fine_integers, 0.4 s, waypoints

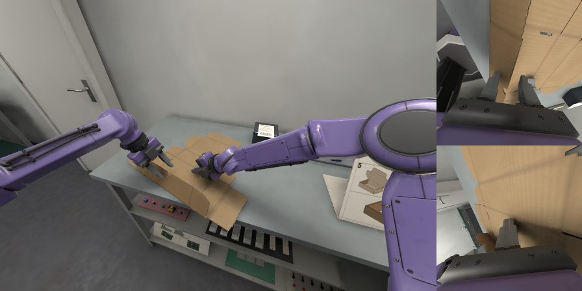R 561 43 17, 48 61 -63, -38 -50 -78, 0. L 527 152 64, 1 -40 -92, 76 -60 27, 42. Base. Camera 136 -9 454, 80 -8 -60, -10 -100 0
56104,4315,1726,-21564,7325,-3687,0,52672,15189,6423,25059,11472,-2259,4154,0,0,0

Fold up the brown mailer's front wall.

55796,4557,1174,-21661,7289,-3508,0,54375,13859,3551,25566,11992,-2846,4074,19,0,0
